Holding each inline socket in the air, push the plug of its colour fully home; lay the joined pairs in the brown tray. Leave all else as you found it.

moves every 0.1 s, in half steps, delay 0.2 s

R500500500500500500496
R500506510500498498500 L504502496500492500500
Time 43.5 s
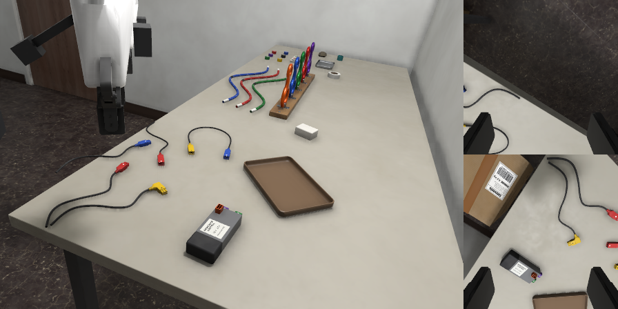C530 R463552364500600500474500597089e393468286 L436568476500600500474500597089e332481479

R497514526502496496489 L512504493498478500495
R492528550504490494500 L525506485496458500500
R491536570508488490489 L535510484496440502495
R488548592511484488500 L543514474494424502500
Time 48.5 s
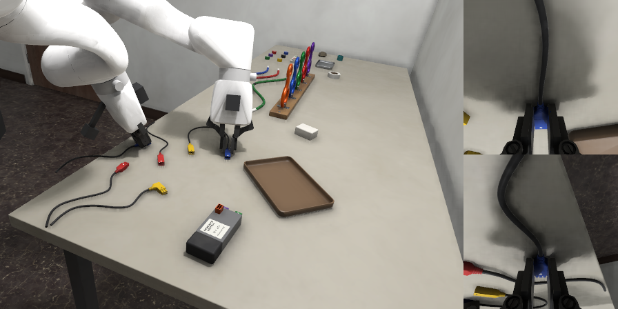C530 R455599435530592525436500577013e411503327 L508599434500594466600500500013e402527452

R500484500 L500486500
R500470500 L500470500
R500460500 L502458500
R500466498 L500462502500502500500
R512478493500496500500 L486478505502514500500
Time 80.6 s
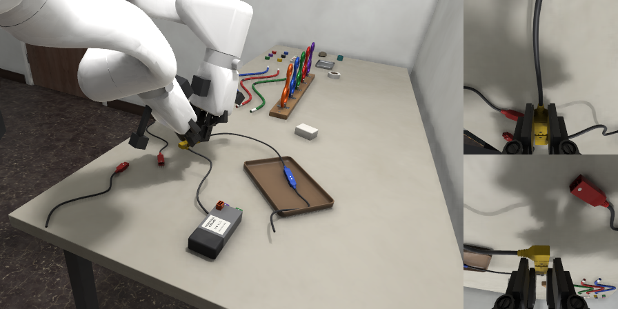C530 R485584418536584539427500568024e423495308 L492587426482597482574501432013e399523458

R458518456481498521500
R472518465485500517500
R481522483
R494526496496500504500 L500500500
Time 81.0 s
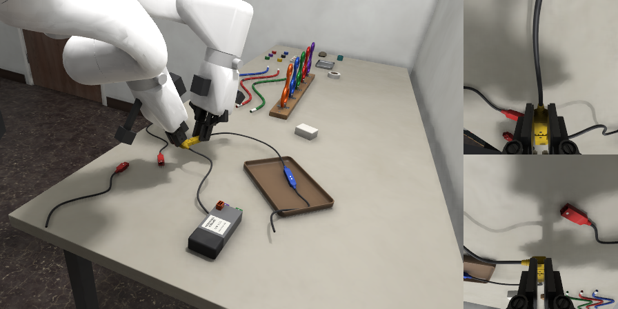C530 R478584411527591531427499568007e423492304 L492587426481597482573501432013e399523457

R508518504
R510506508
R510494508 L496500494
R506496504 L495500488498502502500
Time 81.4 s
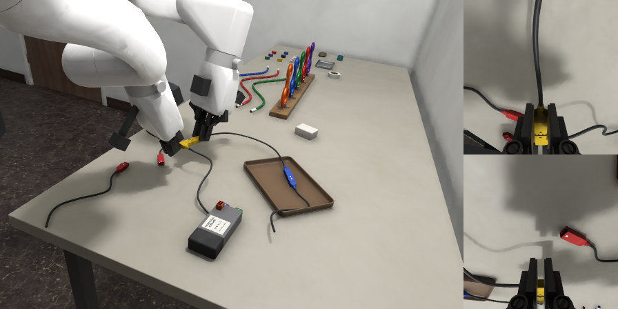C530 R477589410524593528426498568007e424494305 L492587426481597482573501432013e399523457

R506494504502500498500 L493500482
R508490506 L491500478496504504500
R510488506 L487500471
R512486509504500498500 L485502467496506504500
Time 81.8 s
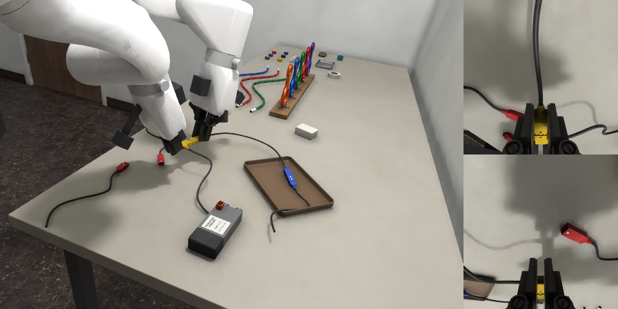C530 R477588410524593528426499568007e424494305 L491587425481597482574502432013e399523458

R514486511506500496500 L484502463
R515484513 L484502461
L484502461
R515482515 L484504463494506506500
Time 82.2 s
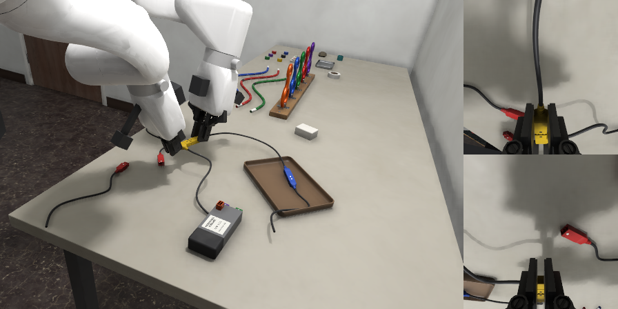C530 R477588410523593528426498568007e424494305 L491587425481597483573502432013e399522458

R513484515
hold
hold
R506494508 L495504486498500502500
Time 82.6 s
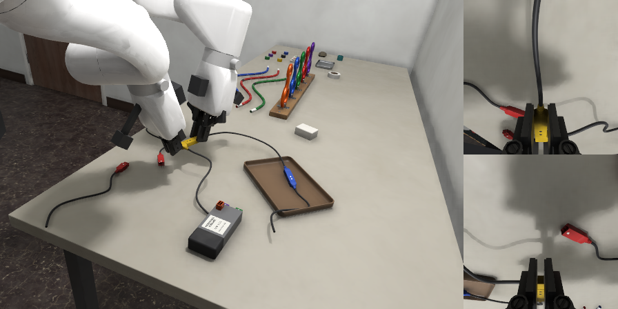C530 R477588410523593528426498568007e424494305 L490586424481597482573502431013e399523458

R496502500506500494500 L502500502498496500500
R484496489 L514492503500488496500
R469486481502496498507e477468485 L530480501502478492500
R447488480500484498500 L548462492503466486500
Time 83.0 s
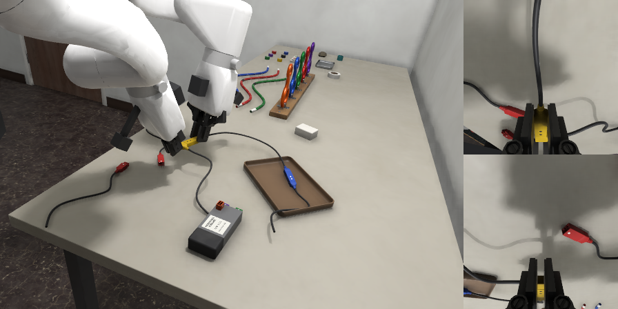C530 R476588409525592530427498568007e423492304 L491586424482597482575501434013e399523458

R429500485498468498516 L563454483503456484500
R406516494496456500500 L577454477501446480500
R408516498498454500504 L587464476497438478500
R424512501500462500500 L591498480493436478500
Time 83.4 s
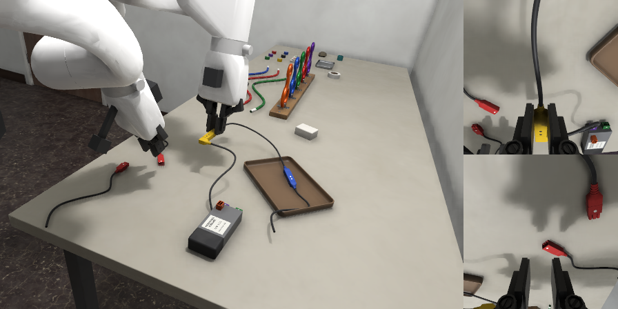C530 R462587406520592533415500552023e419486300 L503578421498598480591494458013e400521453

R446510500500474500500 L589536480491436478500
R476504501502486500500 L577558479489444479500
R488504499 L567552483489454481500
L551540488491466486500
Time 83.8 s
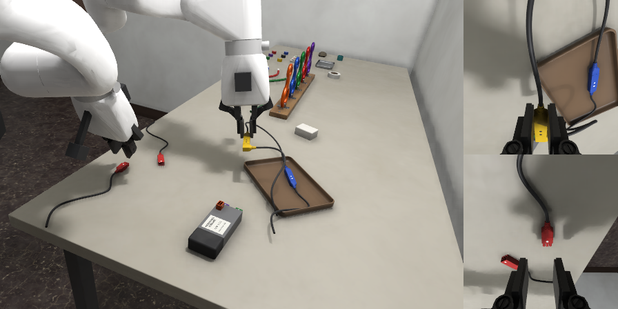C530 R450589406514592537406500534026e419485298 L520582417520596479598480501013e403526448

L534530492492478490500
L520516499496488494500
hold
L502500498500498498500
